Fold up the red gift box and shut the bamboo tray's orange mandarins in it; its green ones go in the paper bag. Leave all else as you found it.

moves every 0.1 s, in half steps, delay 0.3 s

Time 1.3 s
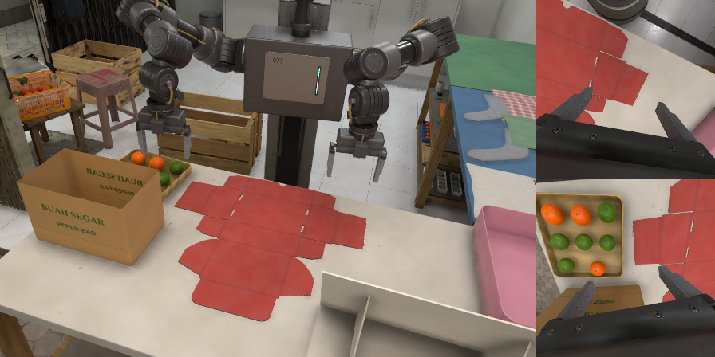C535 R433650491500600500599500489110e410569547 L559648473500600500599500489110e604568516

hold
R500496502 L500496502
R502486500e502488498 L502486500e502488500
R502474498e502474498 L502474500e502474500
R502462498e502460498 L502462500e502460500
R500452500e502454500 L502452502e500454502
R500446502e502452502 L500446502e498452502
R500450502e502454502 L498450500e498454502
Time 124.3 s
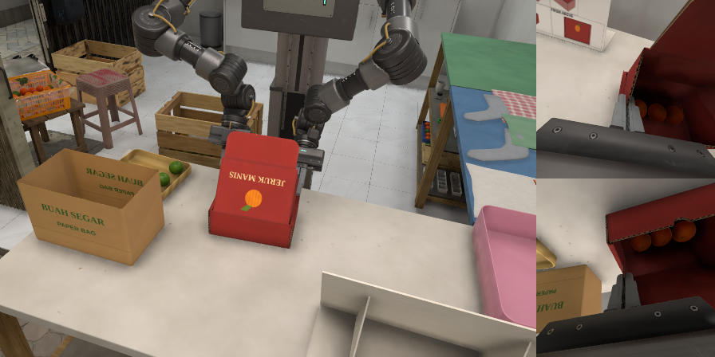C535 R474656477488580441598501481002e423577526 L523660468483556419402500520003e577573492

R500496504500498500504
R497486508500496500500e488498505
R495478512502494502500e488498505
R496474518508490505500
R500472520511486507500
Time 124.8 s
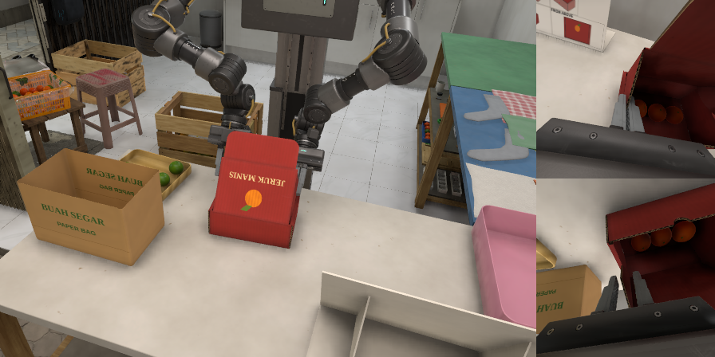C535 R474655477489580441598500482026e422576527 L523660468483555419402500520003e577573492

R500474520515484509500
R497476516517480510503
R489476509515476507500
R480478504516472505509
R472480504516468503500
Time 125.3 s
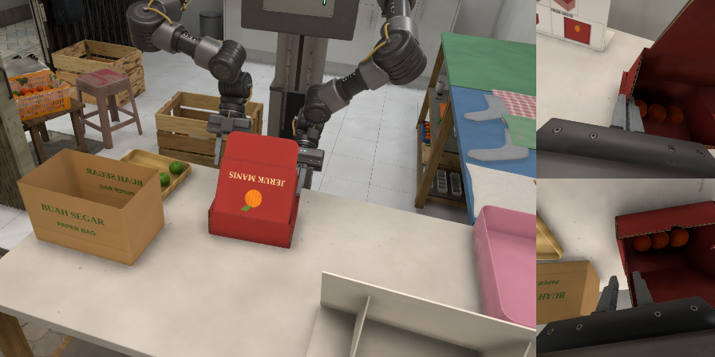C535 R474649482491584447600507494026e421572525 L523660468483555418402500521003e577573492

R469480505514466501507
R469480505512464499500
R474480504510464497508
R480480502508466497500
R488480499508466499507e471474516
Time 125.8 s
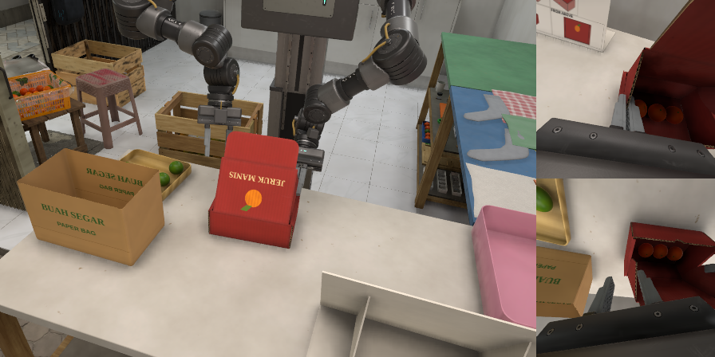C535 R468643484501590457597510523042e408565530 L523660468483555418402501521003e577573492

R495478494508468501500e484470505
R497474484508468501509
R496472474508468501500
R495472465506470501508
R495472461504470500500
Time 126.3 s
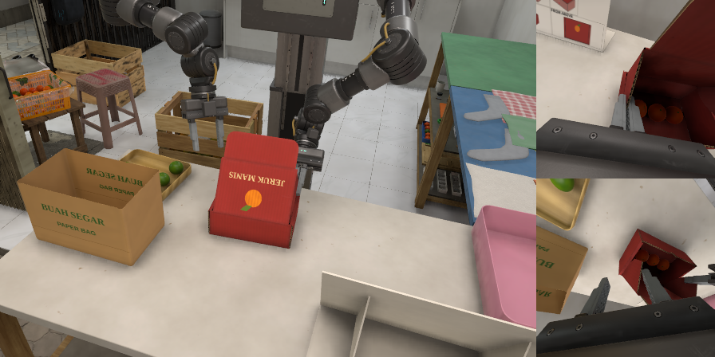C535 R464637483514593466585506552064e401558534 L523660468483555418402501521003e577573492

R496474457504470500508
R496474455504468500500
R496476457504468500506
R497480462502468498500
R499484468502470498500
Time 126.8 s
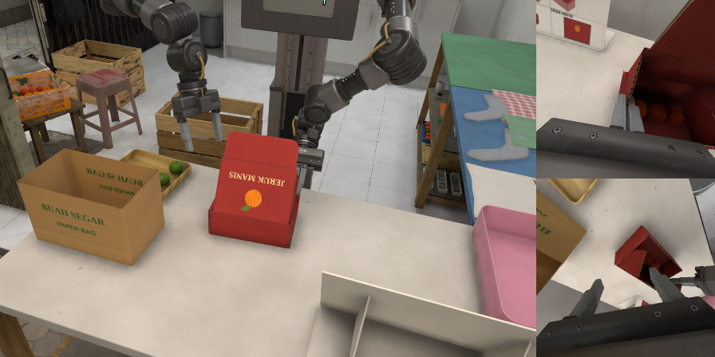C535 R463630474522595476568503574082e405552530 L523660468483555418402501521003e577573492

R500490474500470498500
R514494481500468498500
R537498485500466498500
R568502484500466498500
R594504480500466498500
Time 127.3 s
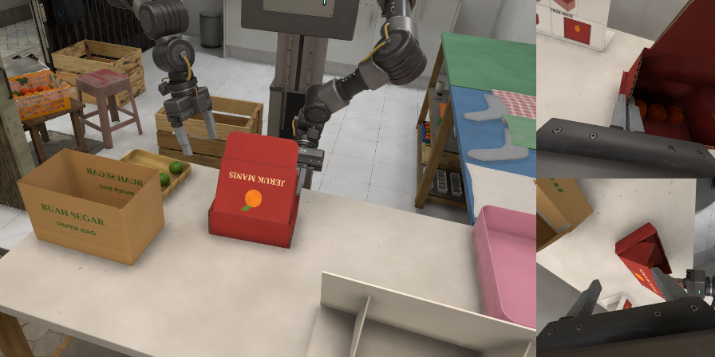C535 R462626465529595485544500590088e412548525 L523660468483555418402501521003e577573492

R584504481498474498500e573492468
R547502490498486500500e542492482
hold
hold
hold
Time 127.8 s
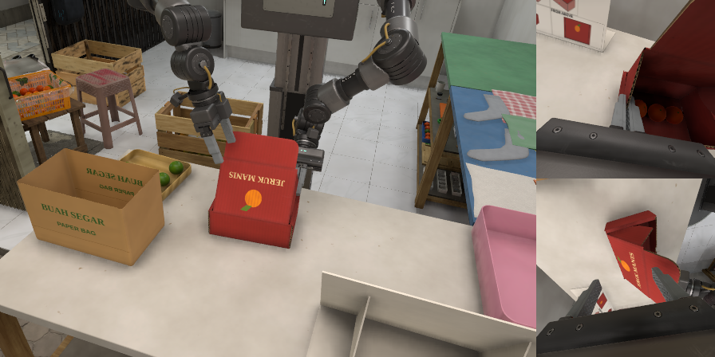C535 R480627461534594494518500598088e428546517 L523660468483555418402500521003e577573492

hold
hold
R504498498
hold
hold
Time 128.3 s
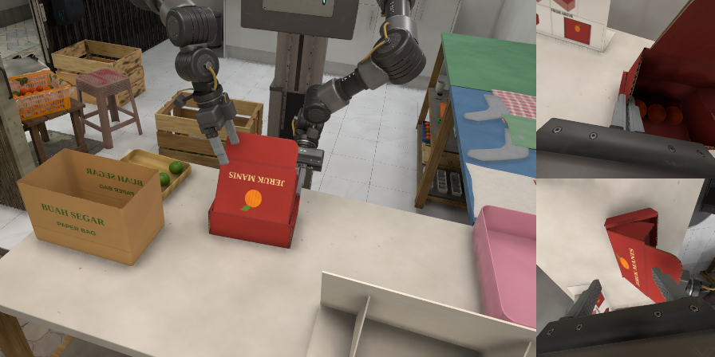C535 R480627461533594494517500598088e428546517 L523660468483555418402501521003e577573493

hold
hold
R517508510502502502500
R534518521501502508500
R540522528503500514500
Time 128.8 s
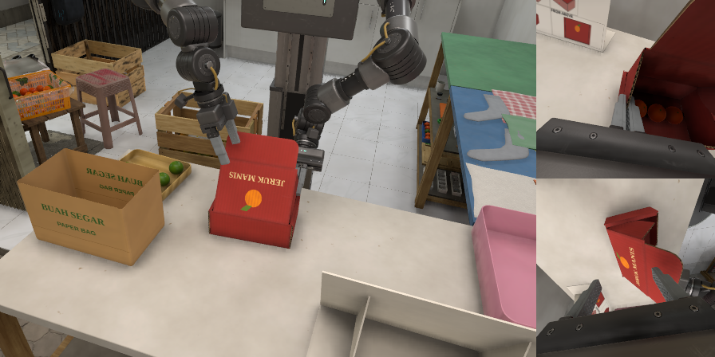C535 R481627461533594494517500598088e428546517 L523660468483555418402501521003e577573492

R534522527503500516500
R532528523504500518503
R528538521504500518503
R526544520503500514500
R522548520499502510481
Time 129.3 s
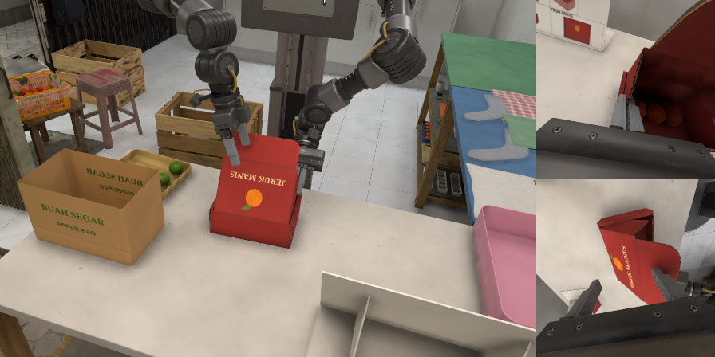C535 R488631466524597496518500598088e436547515 L523660468482555418402499521003e576572492

R515550513495502506500
R506548501490502503477
R503544492488500501500
R499548484486502501484
R500530480482502500500
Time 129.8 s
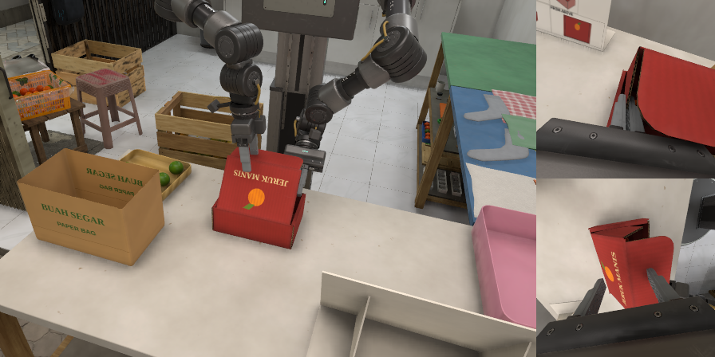C535 R492640471513599497518501598067e443552514 L524660468482555418402499521003e576572492

R500528478474502502486
R498528478468500503500 L492494505504502500500
R500524480463500505486
R499516484465500505500e475512508
R499512490470500503490e481512506
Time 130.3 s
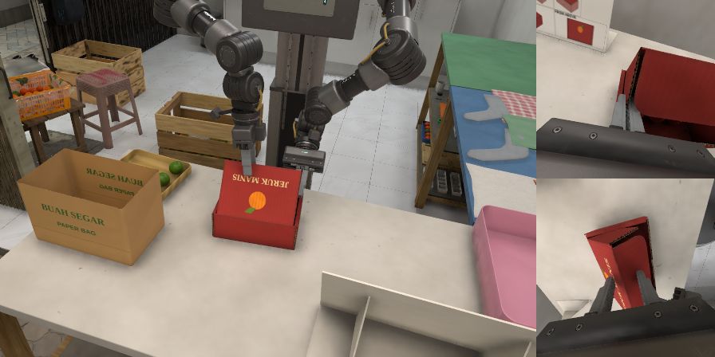C535 R492645468510598483518515597033e440556515 L524661467485555418402501519003e578575493

R497506488472500504490e488510505 L492494503
R499506490474500502495
R499506492484500501500
R498506496494500499534
hold
